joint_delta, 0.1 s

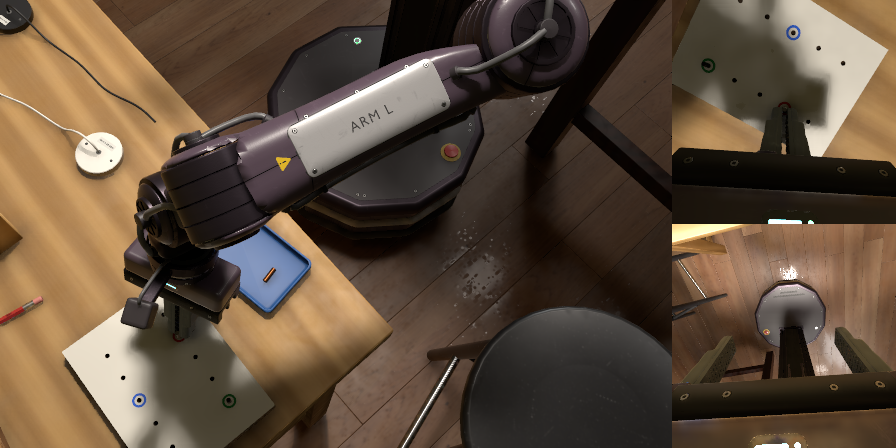R joints 152 7 -116 124 -38 42 -147, 306 24 310, 0 0 -100, 0 -100 0, 110. L joints 54 40 -54 58 -64 -39 -63, 633 371 36, 28 18 -94, 50 -87 -1, 4. Torso joints 787. Camera 631 600 791, -26 -28 -92, -82 57 6

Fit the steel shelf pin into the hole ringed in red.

R500499500499500501499500 L516482503456477513488496
